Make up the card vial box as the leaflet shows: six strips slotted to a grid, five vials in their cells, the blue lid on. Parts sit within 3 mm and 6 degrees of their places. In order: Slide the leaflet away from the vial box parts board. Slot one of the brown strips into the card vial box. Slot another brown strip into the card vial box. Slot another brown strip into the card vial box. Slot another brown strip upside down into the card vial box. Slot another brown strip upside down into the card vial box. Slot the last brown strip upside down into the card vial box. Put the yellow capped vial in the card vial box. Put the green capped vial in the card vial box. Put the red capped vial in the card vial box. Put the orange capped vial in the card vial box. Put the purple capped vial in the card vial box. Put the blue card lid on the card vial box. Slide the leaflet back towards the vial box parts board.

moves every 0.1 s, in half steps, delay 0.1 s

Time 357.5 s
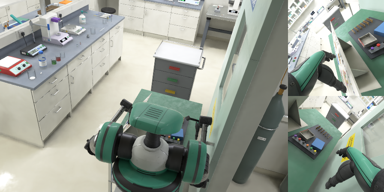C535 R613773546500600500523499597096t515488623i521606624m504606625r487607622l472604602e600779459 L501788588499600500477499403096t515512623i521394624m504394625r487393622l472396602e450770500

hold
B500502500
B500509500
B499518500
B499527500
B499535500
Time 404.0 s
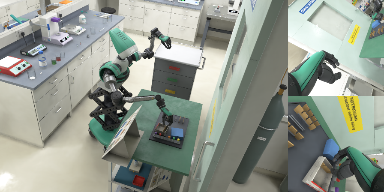C535 R577818616489589456593493463020t515529624i524565625m507564625r490540566l479539559e477791651 L585745809557580482457548576020t515471624i524435625m507436625r490460567l478461560e542793871

R590486587507496504500e591484545
R595492592507496504500e594480556
R592494589508496502500
R583504582506494502500
R570516570506496502500
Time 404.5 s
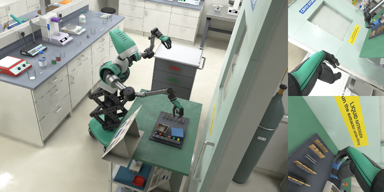C535 R598816637487591461594499466020t515529624i524565625m506564625r490540566l479539559e496788662 L585745809557580482456548576020t515471624i524435625m507436625r490460567l478461560e542793871

R547532546504498501500
R523538522
R505530506
hold
hold
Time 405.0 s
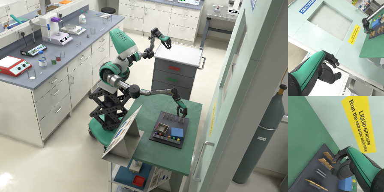C535 R607823645487592463594500467020t515529624i524565625m506564625r490540566l479539559e506789673 L585745809557580482457548576020t515471624i524435625m507436625r490460567l478461560e542793871

R500498500
hold
hold
R499514502
R501530503
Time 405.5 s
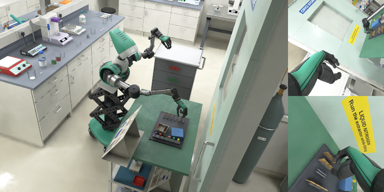C535 R607823645487592463594500467020t515529624i524565625m506564625r490540566l479539559e506789673 L585745809557580482457548576020t515471624i524435625m507436625r490460567l478461560e542793871

R501538504
R501532504
R499520502
hold
hold
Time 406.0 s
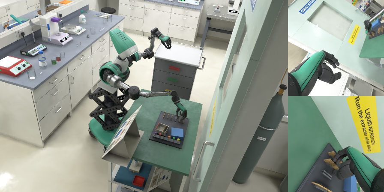C535 R607830646487592462594500467020t515529624i524565625m506564625r490540566l479539559e506792674 L585745809557580482457548576020t515471624i524435625m507436625r490460567l478461560e542793871

hold
hold
Rt500505500i500496500m500496500
hold
Ri500496500m500496500
Rt500504500i500496500m500495500
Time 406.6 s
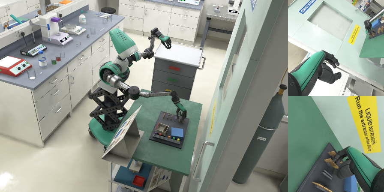C535 R607831646487592463594500467014t515533624i524562625m506561625r490540566l479539559e506792674 L585745809557580482457548576020t515471624i524435625m507436625r490460567l478461560e542793871

Rt500504500i500496500
Rt500504500i500496500m500495500
Rt500504500i500495500m500495500
Rt500504500i500495500m500495500
Rt500504500i500495500
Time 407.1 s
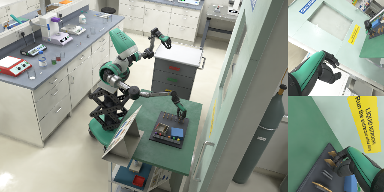C535 R607831646487592463594500467002t515538624i524556625m506554625r490540566l479539559e506792674 L585745809557580482457548576020t515471624i524435625m507436625r490460567l478461560e542793871

Rt500502499i499500500m500499499
Rt500507497i499498499m500497498r500500499l500501499
Rt501511496i498497498m500495497r500500497l500500497
Rt501511496i499496498
Ri499495498m499494497r500500497l501500497
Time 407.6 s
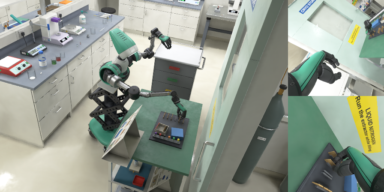C535 R607831646487592463594500467000t515540624i524553625m506553625r490540565l479539558e506792674 L585745809557580482457548576020t515471624i524435625m507436625r490460567l478461560e542793871

Rr500500497
Rl501501498
Rm500494497r500500497l500500498
R500484500
R500460500r500501497l500500498
R492438493501500503500
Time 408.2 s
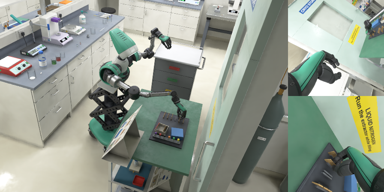C535 R607829646487592463594500467000t515540624i524553625m506553625r490540559l479539553e506791674 L585745809557580482457548576020t515471624i524435625m507436625r490460567l478461560e542793871

R479428481502500507500
R457440457503504516500r499501498l500501499
R434466438505508525500e486466479
R419484423506510529500
R415490417508510530500
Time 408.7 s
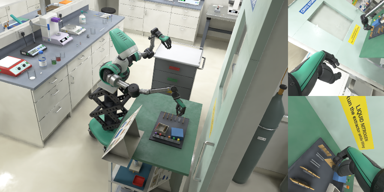C535 R598816638477591465593511465000t515540624i524553625m506552625r490542557l479540552e504784671 L585745809557580482457548576020t515471624i524435625m507436625r490460567l478461560e542793871

R415490417508510530500r500502499l500501499
R417490418507510531500
R423502426506508529500
R433518439505506525500
R453532456503506518500
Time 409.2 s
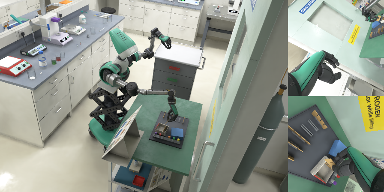C535 R574815616449582475583539459000t515540624i524553625m506552625r490543556l478542551e502779668 L585745809557580482457548576020t515471624i524435625m507436625r490460567l478461560e542793871

R476538476
R492530491499500504500
R498516499
R499502502500500500500
hold
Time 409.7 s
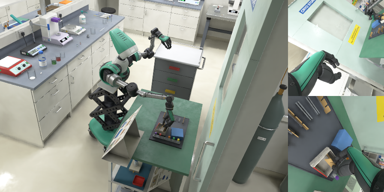C535 R569821611443579477579544458000t515540624i524553625m506552625r490543556l478542551e502781668 L585745809557580482457548576020t515471624i524435625m507436625r490460567l478461560e542793871

R500498500
R502500501501496496500
R501500504502490492500
R497502503502490492500
R497506501
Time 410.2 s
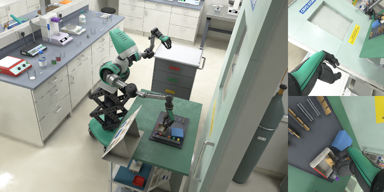C535 R569822612447581475582542462000t515540624i524553625m506552625r490543556l478542551e498783663 L585745809557580482457548576020t515471624i524435625m507436625r490460567l478461560e542793871

R500508500
R501508503500502500500
hold
R501500503
R499500502503500499500
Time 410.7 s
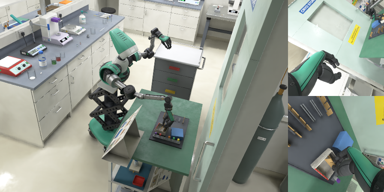C535 R569823612448582475583541462000t515540624i524553625m506552625r490543556l478542551e497784663 L585745809557580482457548576020t515471624i524435625m507436625r490460567l478461560e542793871

R500502500505500497500
R499502497509500497500
R499502497510502495500
R499502496508500496500
R501502496
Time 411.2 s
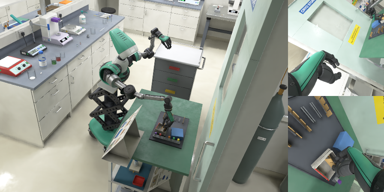C535 R569824612450584480584541464000t515540624i524553625m506552625r490543556l478542551e498783663 L585745809557580482457548576020t515471624i524435625m507436625r490460567l478461560e542793871

R503500497
R504500499
R503500499497498495500
R497498501493498487500i499497499m499494497
R491498501491500482500e440524452
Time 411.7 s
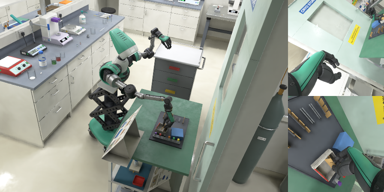C535 R570824611452585480585540465000t515540624i524553625m506552625r490543556l478542551e498783663 L585745809557580482456548576020t515471624i524435625m507436625r490460567l478461560e542793871

R491498501491502481500
R491498503489502476500
R488498505486500471500
R486498506483500466500
R486500506483500466500
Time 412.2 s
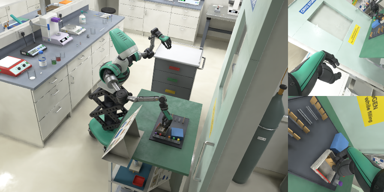C535 R568824612470591471591518462000t515540624i523554625m505552625r490543556l478542551e480790652 L585745809557580482457548576020t515471624i524435625m507436625r490460567l478461560e542793871

R490500505487500473500
R495500503
hold
hold
R500500500
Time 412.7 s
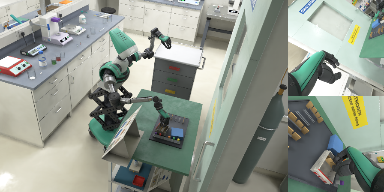C535 R567824612486592463592498461000t515540624i523554625m505552625r490543556l478542551e468794648 L585745809557580482457548576020t515471624i524435625m507436625r490460567l478461560e542793871

R500506500503500499500
R500514500t500509497i499495498
R498518499503500499500
R498516499503500499500
R500510500503500499500
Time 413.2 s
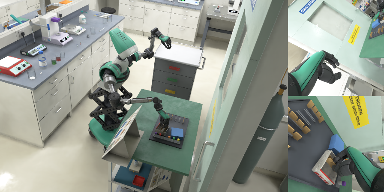C535 R567827612487592464592498461000t515540624i523553625m505552625r490543556l478542551e468795648 L585745809557580482457548576020t515471624i524435625m507436625r490460567l478461560e542793871

hold
hold
hold
Rt499496500i500502500m500503500
hold
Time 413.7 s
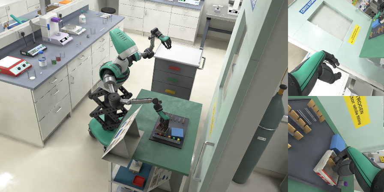C535 R567828612488593465592498461000t515539624i523554625m505552625r490543556l478542551e468795648 L585745809557580482457548576020t515471624i524435625m507436625r490460567l478461560e542793871

Rt500497499i499503500
Rt499495500i500502500m500502500
Rt499497500i499503500
Rt499499501m499501500
Rm499501500
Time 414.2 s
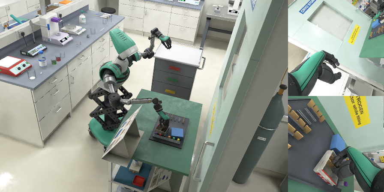C535 R567828612488593465592498461008t514534624i522557625m505556625r490543556l478542551e468795648 L585745809557580482457548576020t515471624i524435625m507436625r490460567l478461560e542793871

Ri499501500
Rt500501500i499500500
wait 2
R498476499t502494500i503506500m502508500r500497510l501498509
R504454501
R528446517498500499500
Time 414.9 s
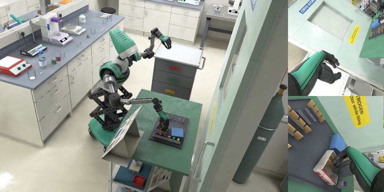C535 R567825612488593465592497461013t514532624i523561625m505560625r490541561l479540555e468793648 L585745809557580482457548576020t515471624i524435625m507436625r490460567l478461560e542793871

R556456536497498503500l500500502
R581472555494496505500r500500501
R598486564492496504500e593482544
R603494567492496504500
R603492566492496504500
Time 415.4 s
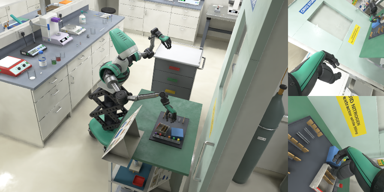C535 R585817624486591461593499463020t515529624i524564625m506564625r490540566l479539559e490789658 L585745809557580482456548576020t515471624i524435625m507436625r490460567l478461560e542793871

R603494567492494504500
R598496564493494502500
R578504551493496502500
R559514539
R547520529496498501500
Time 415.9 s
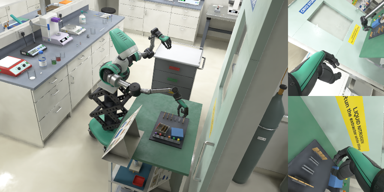C535 R608816638484589457594501466020t515529624i524564625m506564625r490540566l479539559e509784677 L585745809557580482456548576020t515471624i524435625m507436625r490460567l478461560e542793871

R531528520e543476599
R515536513496498499500e525490568
R505530504e509502532
hold
hold
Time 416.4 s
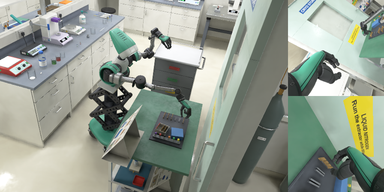C535 R614823643484587454594500467020t515529624i524564625m506564625r490540566l479539559e518779697 L585745809557580482456548576020t515471624i524435625m507436625r490460567l478461560e542793871

hold
hold
hold
R499512502e503502511
R499514502e504504514
hold
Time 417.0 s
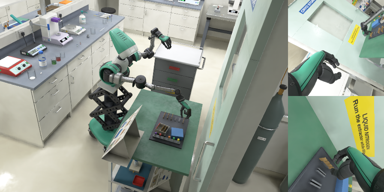C535 R615825643484587454594500467020t515529624i524564625m506564625r490540566l479539559e519780699 L585745809557580482457548576020t515471624i524435625m507436625r490460567l478461560e542793871

hold
hold
hold
R504510499499500497500e483524455
R501522503497500495500e470544415
R497530501498500493500e470542428
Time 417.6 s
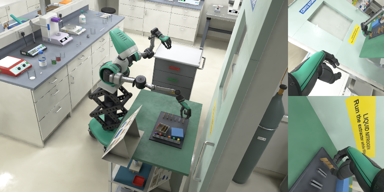C535 R615826643485587453594498467020t515529624i524564625m506564625r490540566l479539559e516784690 L585745810557580482457548576020t515471624i524435625m507436625r490460567l478461560e542794871

R497524501498500493500
R499514504
hold
hold
hold
